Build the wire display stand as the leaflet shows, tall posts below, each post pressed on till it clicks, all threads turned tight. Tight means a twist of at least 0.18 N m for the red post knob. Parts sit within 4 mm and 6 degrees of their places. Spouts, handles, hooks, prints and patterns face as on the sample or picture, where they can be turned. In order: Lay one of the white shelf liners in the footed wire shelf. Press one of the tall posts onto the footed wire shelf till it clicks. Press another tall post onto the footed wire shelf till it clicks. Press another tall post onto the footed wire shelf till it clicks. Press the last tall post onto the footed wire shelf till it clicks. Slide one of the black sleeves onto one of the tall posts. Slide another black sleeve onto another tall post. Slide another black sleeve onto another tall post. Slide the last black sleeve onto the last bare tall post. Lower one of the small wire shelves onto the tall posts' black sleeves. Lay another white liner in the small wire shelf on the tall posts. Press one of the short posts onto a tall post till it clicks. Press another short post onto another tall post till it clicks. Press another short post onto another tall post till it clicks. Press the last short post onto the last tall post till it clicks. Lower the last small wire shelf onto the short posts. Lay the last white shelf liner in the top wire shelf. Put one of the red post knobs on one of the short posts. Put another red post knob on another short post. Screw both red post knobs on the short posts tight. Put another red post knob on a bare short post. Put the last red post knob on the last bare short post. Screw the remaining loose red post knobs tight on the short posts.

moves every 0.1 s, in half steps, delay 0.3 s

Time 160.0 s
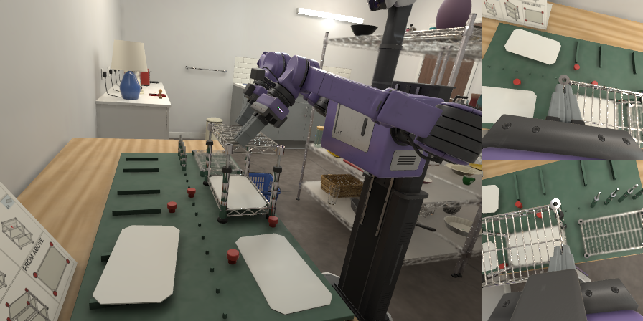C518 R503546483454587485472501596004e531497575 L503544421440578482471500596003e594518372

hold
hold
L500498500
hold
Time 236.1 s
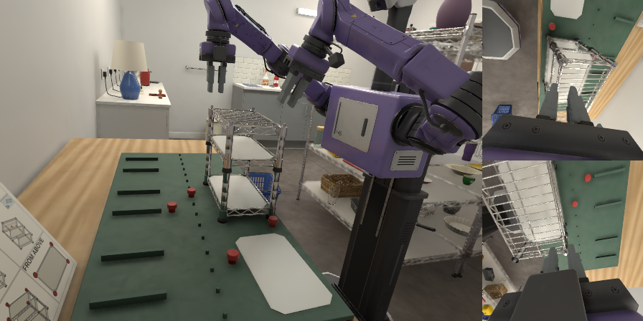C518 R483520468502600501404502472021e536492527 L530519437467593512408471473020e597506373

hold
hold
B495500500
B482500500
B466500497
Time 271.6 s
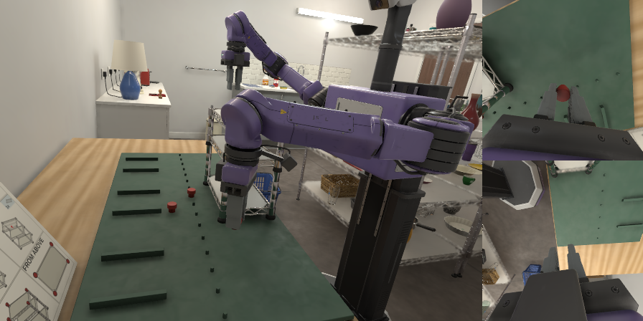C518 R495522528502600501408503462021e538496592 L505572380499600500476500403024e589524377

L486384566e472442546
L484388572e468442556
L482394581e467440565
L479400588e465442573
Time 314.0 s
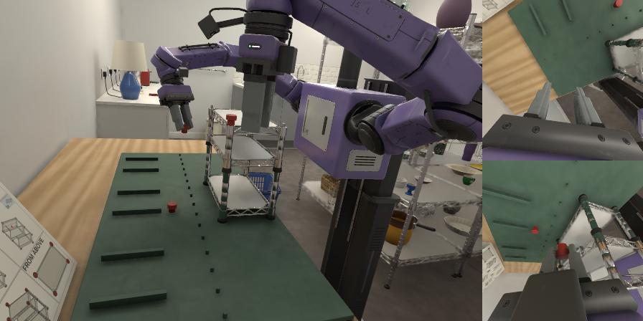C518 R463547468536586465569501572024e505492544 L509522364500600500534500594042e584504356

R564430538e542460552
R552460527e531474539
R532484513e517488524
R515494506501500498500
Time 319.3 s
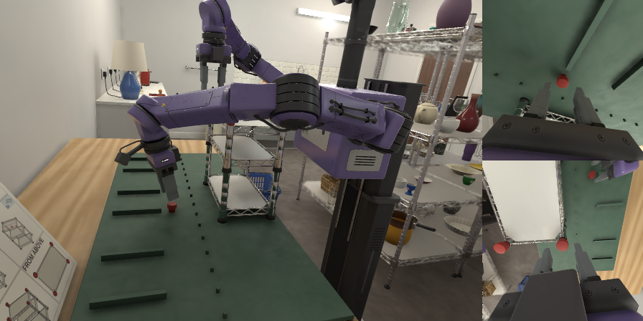C518 R480521477503600497410501456042e505492554 L462585425522597513448500585042e528513392

hold
hold
hold
L503512500
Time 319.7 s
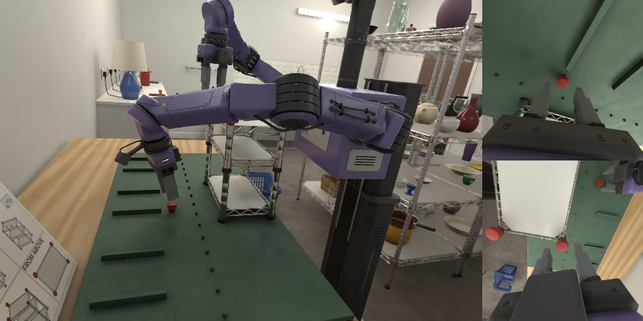C518 R480522477500600499421499438042e504494553 L462585425522597513448500585042e528513392

L504526501
L506540502
L508546503
L508542503
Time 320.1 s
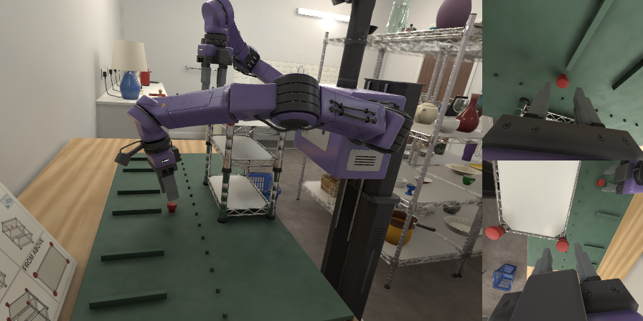C518 R480522477500600500422500438042e504494553 L462586425522597513448500585042e527513392

L506534502
L503522502
hold
hold
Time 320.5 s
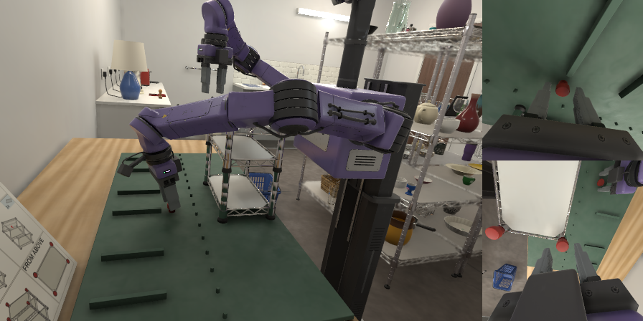C518 R480522477500600500421500438042e504494553 L463593426522597513448500585042e527516392

hold
L500500500500500500460
L500500500500500500460
L500500500500500500470
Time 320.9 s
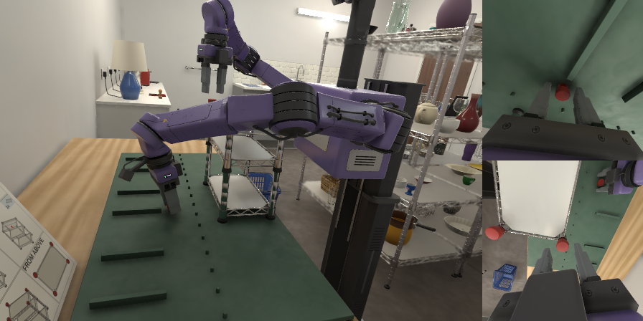C518 R480522477500600500421500438042e504494553 L463595426522597513448500585042e527517392

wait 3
L500486500e505500493
L500468500
L503440500
L504412501
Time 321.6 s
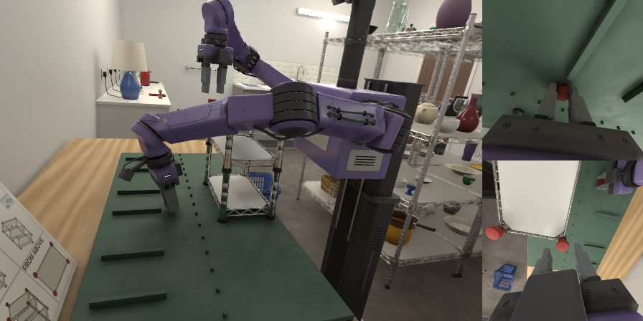C518 R480522477500600500421500438042e504494553 L463595426522597513448500585024e527517392

L507390500
L510374502
L516368502
L523366502
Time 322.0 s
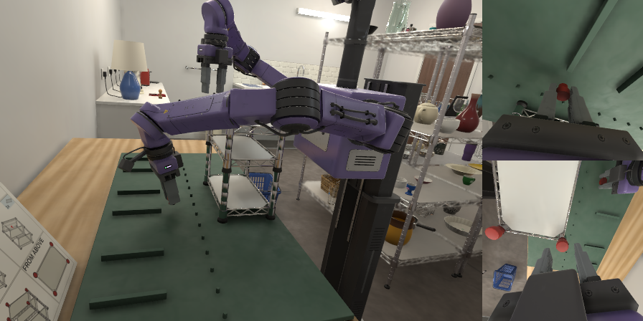C518 R480522477500600500421500438042e504494553 L463587426522597513448500585024e528514391

L532366500e530440492
L538366502
L545370502
L552372502
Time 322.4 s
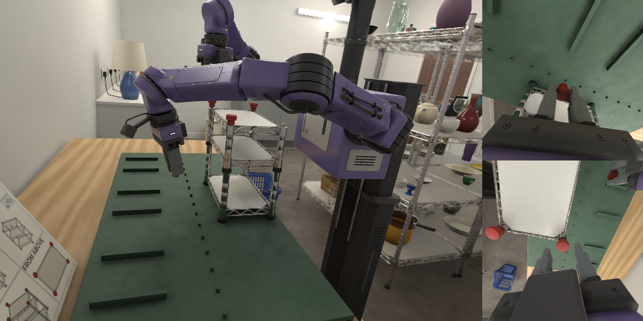C518 R480522477500600500421500438042e504494553 L465566426521597513448500585024e532503390

L564378503
L573382505
L583390504
L593398504e568452477
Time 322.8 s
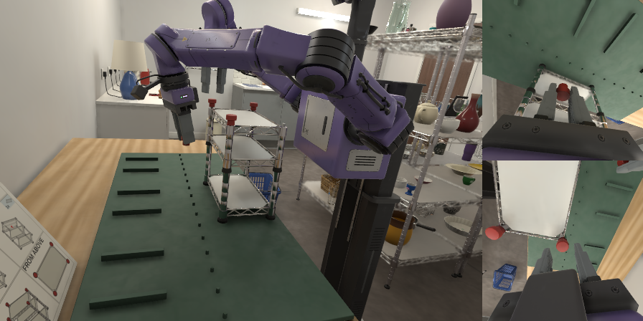C518 R480522477500600500421500438042e504494553 L472545426521597513448500585024e539493388

L603410504
L611422505
L620438506
L627456507
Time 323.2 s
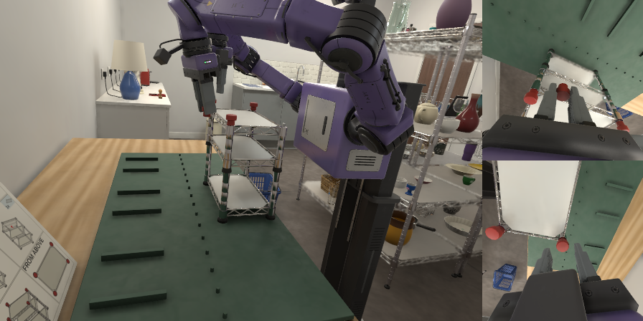C518 R480522477500600500421500438042e504494553 L485526427521597513448500585024e549483386

L635478507
L635500507e587512446
L627524507e569538436
L613542506e554550438
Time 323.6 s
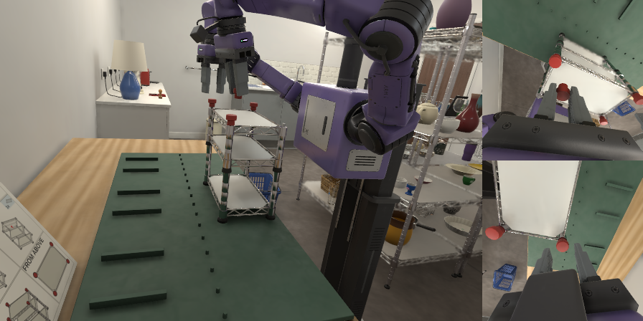C518 R480522477500600500421500438042e504494553 L503515428521597513448500585024e563478380

L583548504
R498500499 L552544502
L526530501
hold
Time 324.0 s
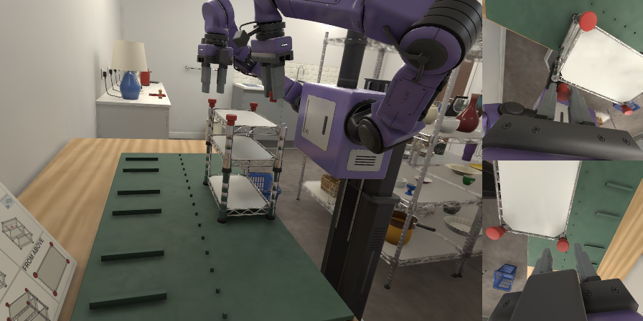C518 R481522477500600500421500438042e504494553 L524517429521597513448500585024e576482370

hold
L502502501
hold
hold
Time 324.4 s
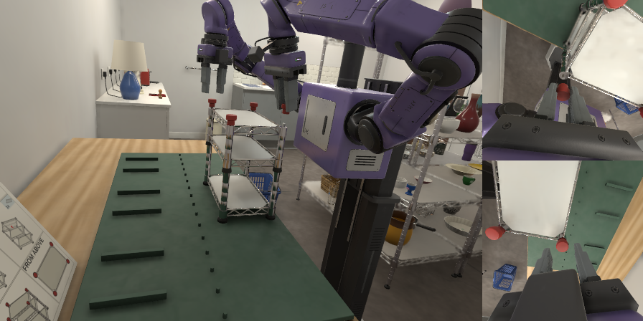C518 R480522477500600500421500438042e504494553 L531522429522597513448500585024e579486366

L500508500
L497516500
L498524499
L498526499
L498524499
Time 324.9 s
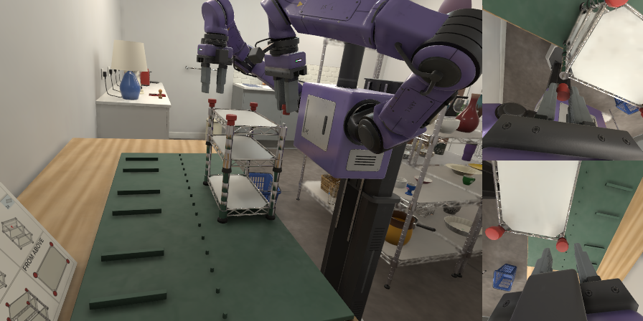C518 R480522477500600500421500438042e504494553 L531523429522597513448500585024e579487366

L498520499
L500518500
L500514500
hold
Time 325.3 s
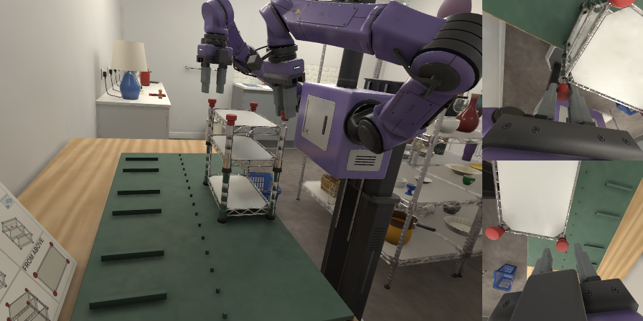C518 R480522477500600500421500438042e504494553 L531527429522597513448500585024e578488365

L500504500
hold
hold
L502500501500500500518
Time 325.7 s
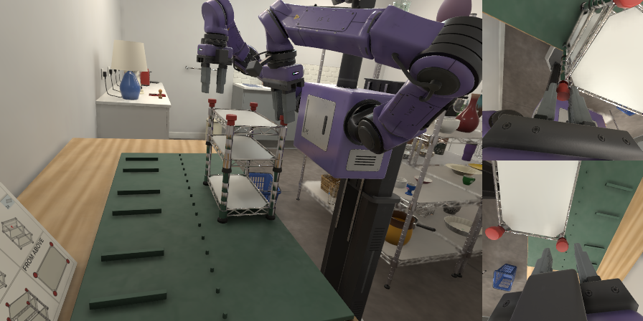C518 R480522477500600500421500438042e504494553 L531529429522597513448500585024e578489364

hold
hold
L500500500
L500498500
L497484498
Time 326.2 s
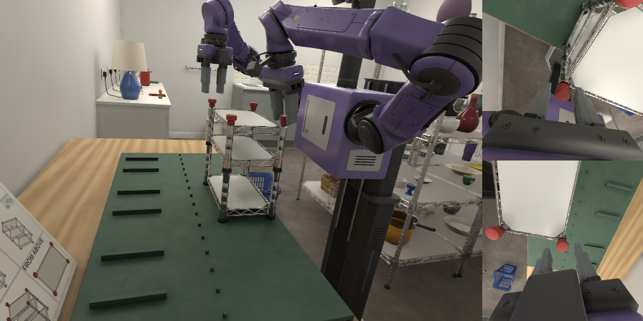C518 R480522477500600500421500438042e504494553 L531530429522597513448500585042e578489364

L494470498
L494458498500494500500
L494456498497488500500e500488510
L497464498492476501500e499494504
L498476499488466504500e499500502
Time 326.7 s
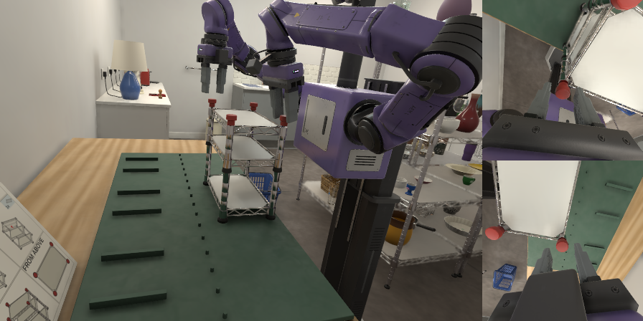C518 R480522477500600500421500438042e504494553 L530527429522597513448500585042e578488365

L500484500485456504500e500500500
L502490501485452507500e506496502
L503490502485452507500e506498499
L503492502485452507500e506498499
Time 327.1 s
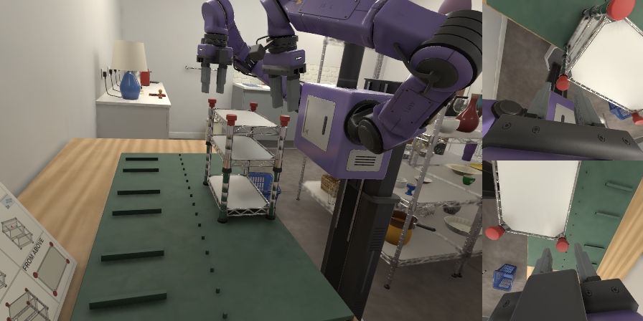C518 R480522477500600500421500438042e504494553 L530521429520597512439502579042e578487366

L503492502488452506500e501502498
L502494501488452506500e503500500
L502500501489452509500e504502498
L502504501489452509500e502504497
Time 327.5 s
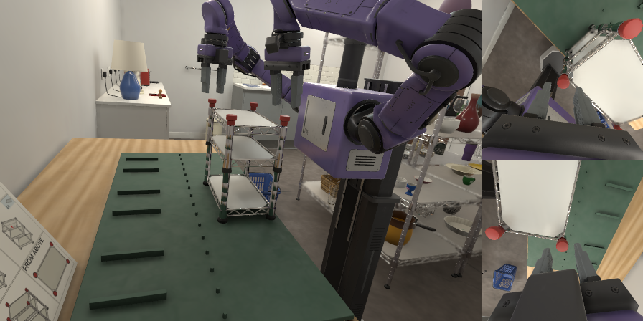C518 R480522477500600500421500438042e504494553 L530520429513599509420506559042e579487366

L502508501490450510500
L500510500491450509500e501506496
L498512499491454509500e499508494
L498512499494460508500e498508496
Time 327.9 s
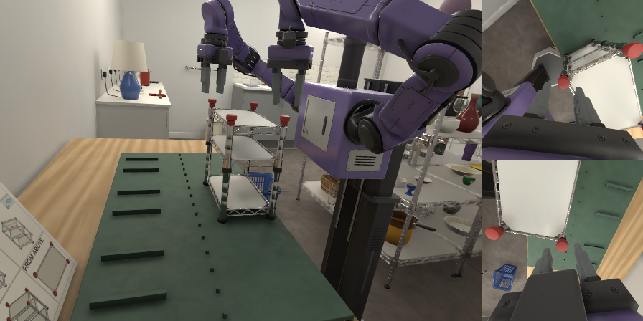C518 R480522477500600500421500438042e504494553 L530519429507600505406505535042e580487366

L498508499495472507500
hold
hold
hold
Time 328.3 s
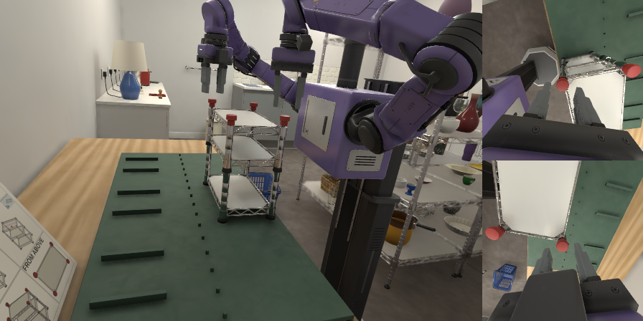C518 R480522477500600500421500438042e504494553 L530521429501600501400501509042e580488365

hold
R500508500500500500494 L500508500500500500494
R502516501e492516504 L502518501
R502528501 L502530501
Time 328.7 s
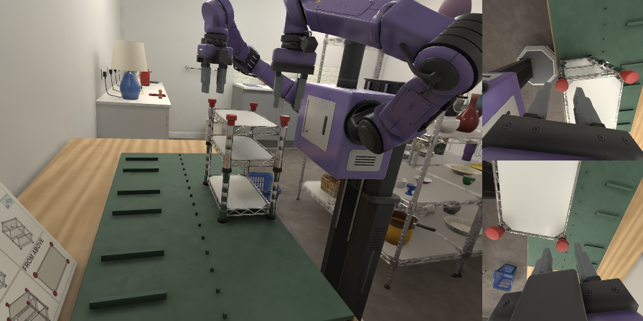C518 R480522477500600500421500438042e504494553 L530522429499600500400499502042e580488365

R500536500 L500536500
R500536500 L500536500501500498500
R500532500 L500532500
hold
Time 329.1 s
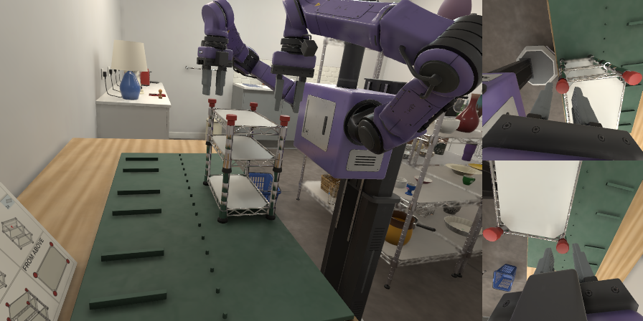C518 R481524477500600500421500438036e503495553 L530524429499600500400499502036e580489364

hold
hold
hold
R500500500500500500464 L500500500500500500464
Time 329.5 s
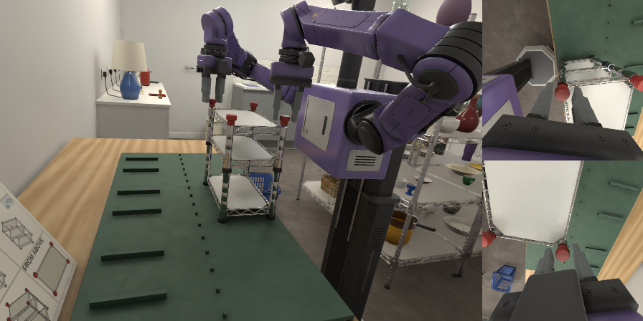C518 R481529477500600500421500438036e502499554 L530529429500600500400500502036e579491363

hold
hold
hold
R499500502500522500500 L500500500500522500500
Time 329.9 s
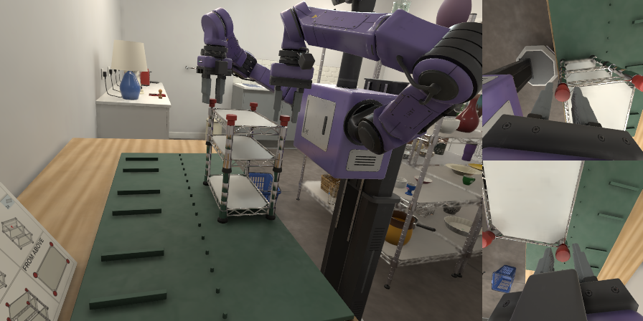C518 R481530477500600500421500438034e502499555 L530530429500600500400500502025e579491363

R499500502500560500500e510478502 L500500500500562500500
R500502500501594498500 L500500500498600499500
R500502500501616498500e523458502 L500500500498622499500
R500502500501624498500 L500500500500630500500
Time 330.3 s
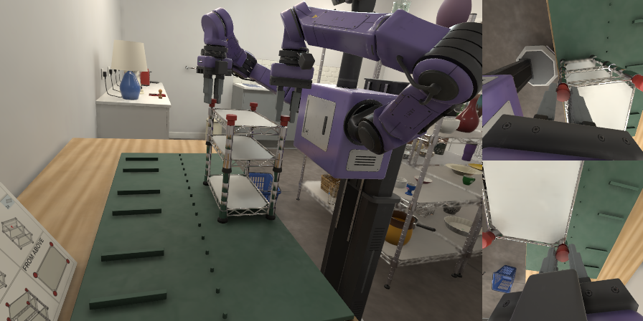C518 R481530477500600500420500440024e502498555 L530530429500600500400500504024e579491363

R500502500501626498500e527454500 L500500500500632500500e471532492
R500502500500626500500 L500502500500634500500
R500502500500626500500e530454496 L498502499500634500500
R500502500500626500500 L497502500500634500500
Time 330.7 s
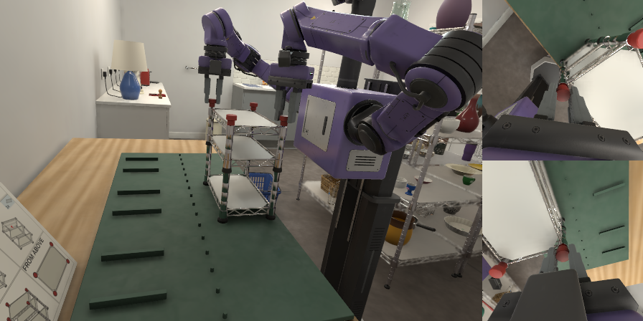C518 R481530477500600500400500494024e505492555 L530530429500600500420500561024e576495362

R500502500500626500500e533456491 L497502500500632500500
R500502500500626500500 L497502500500632500500
R500502500498626499500e536458487 L499502502500632500500e472532498
R500502500498626499500 L499502502500634500500
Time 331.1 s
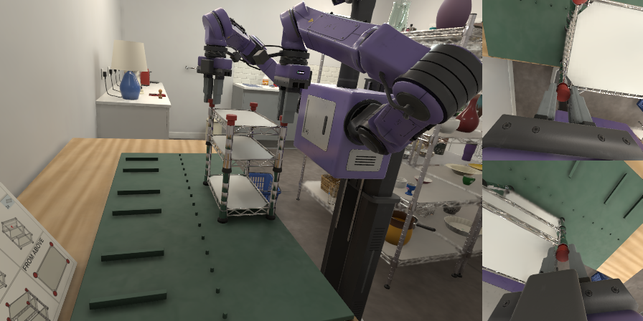C518 R480530477500600500420500561024e510484555 L530530429500600500484500599024e572500360

R500502500500626500500e540460482 L499502502500634500500
R500502500500626500500 L499502502500634500500
R500502500500626500500e541464477 L499502502500632500500
R500502500500606500510 L499502502500610500510
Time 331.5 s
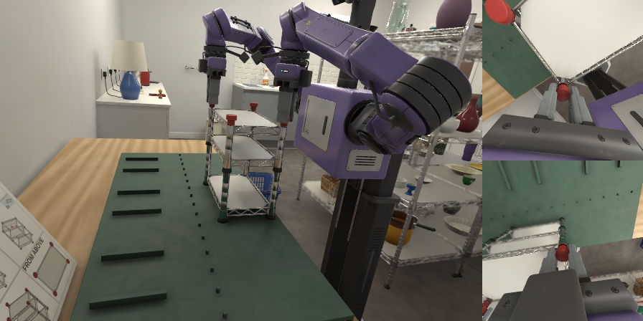C518 R480530477500600500480500598024e517477553 L530530429500600500555500583024e568504360

R500502500500568500500 L499502502500570500500
L499500502500534500500
hold
R500498500500478500500 L502498501500480500500
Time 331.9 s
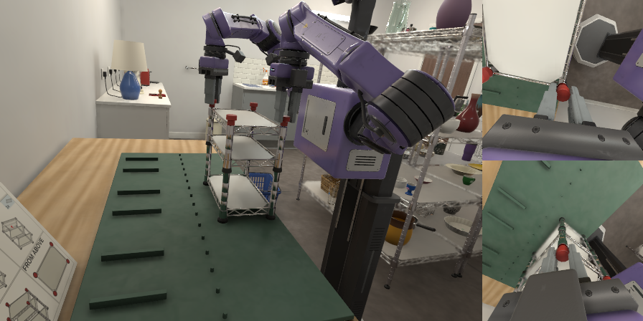C518 R480530477500600500547500588032e523471549 L530530429500600500597500525034e564509360

R500500500500434500500 L502500501500434500500e510488500
R500500500500394500500 L500500500500394500500
R500500500498370499500e452542530 L500500500500372500500
R499500502500362500500 L499500502500364500500
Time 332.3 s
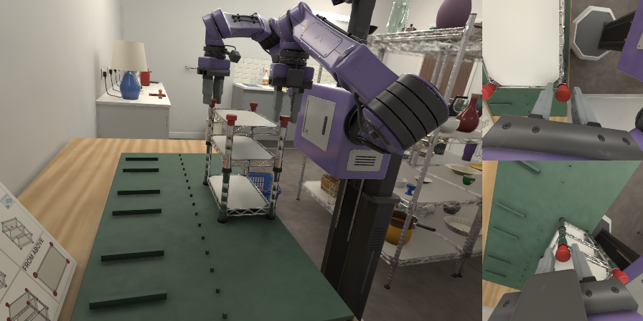C518 R480530477500600500557500582034e524470548 L530530429500600500599500513034e563510360

R499500502500360500500e451550524 L500500500500360500500
R499500502500360500500 L500500500500360500500
R500500500500360500500e457554516 L500500500500360500500e525474503
R500500500500358500500 L500500500499360502500
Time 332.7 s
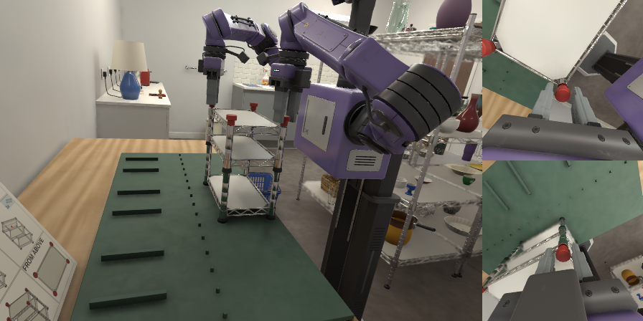C518 R480530477500600500495500600034e518475552 L530530429500600500572500570034e566505360

R500500500500358500500e460554508 L500500500499360502500
R500500500500358500500 L500498500499360502500
R500500500500360500500e464556502 L500498500500360500500
R500500500500360500500 L500500500500360500500
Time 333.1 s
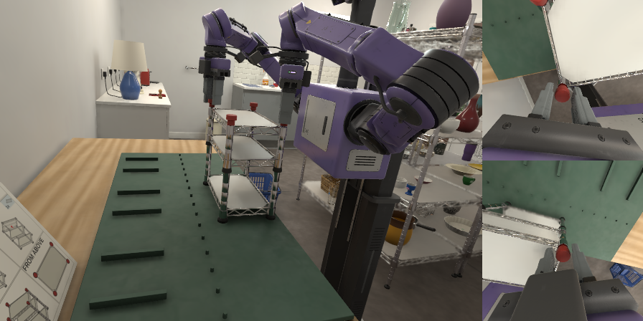C518 R480530477500600500425500567034e511483555 L530530429501600500501500600034e571500360

R500500500500360500500e468558497 L500500500500360500500e524476507
R500500500500360500500 L500500500500360500500
R499500502500360500500e471560492 L500500500500360500500
R499500502500358500500 L500500500500360500500
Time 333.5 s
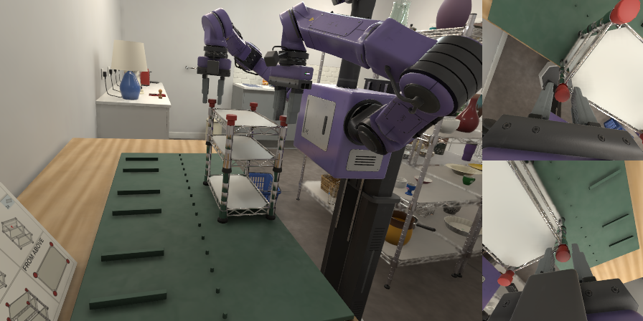C518 R481530477500600500400500493034e505492555 L530530429500600500429500571034e575495361

R500500500500358500500 L500500500500360500500e517482507
R500500500500360500500e489528492 L500498500499360502500e508492503
R500500500500360500500e497510498 L500500500500360500500e502500501
R500500500500360500500e502498501 L500500500500360500500e502498501
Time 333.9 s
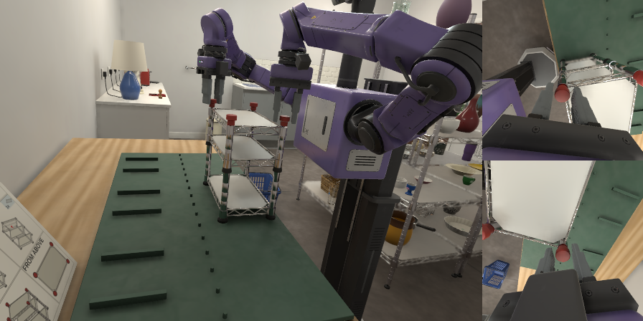C518 R480530477500600500436500423034e500501554 L530530429501600500400501499034e579491363

R500500500500358500500e502498501 L502500501500360500500e500500500
R500500500500382500500 L502498501500384500500e498502499
R500500500500424500500e500500500 L500500500500426500500
L500500500500464500500
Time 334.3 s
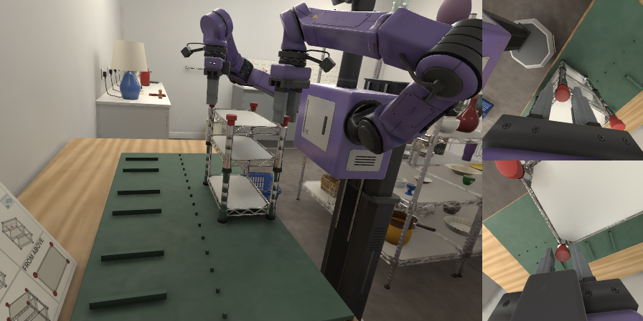C518 R480530477500600500510500400034e499505553 L530530429500600500430500428034e581490364

hold
R502500501500498500466 L500500500500496500466
L500500500500500500500
hold
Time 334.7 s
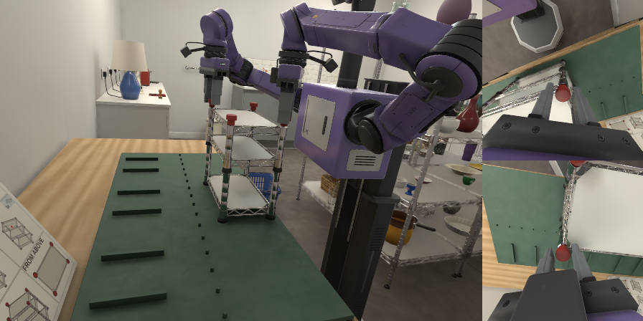C518 R480530477500600500558500418034e499505553 L530530429500600500475500403034e581490363

hold
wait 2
R500500500500544500500 L500500500500544500500
R500500500500586500500 L500500500500586500500e481522492
R502500501500620500500 L500500500500620500500
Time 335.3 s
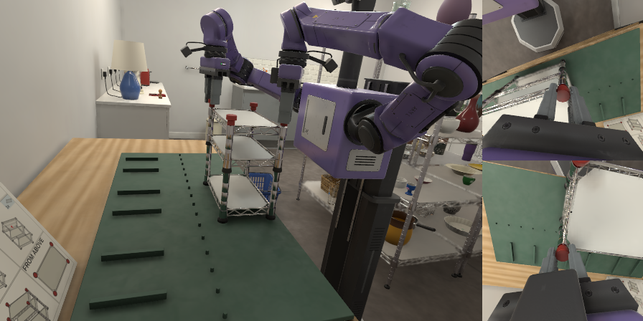C518 R480530477500600500559500419024e499505553 L530530429500600500476500403024e581490363

R502500501500632500500e524450512 L500500500500632500500
R502500501500636500500 L500500500500638500500
R502500501500638500500 L500500500500638500500e473530490
R502500501500638500500 L500500500500638500500
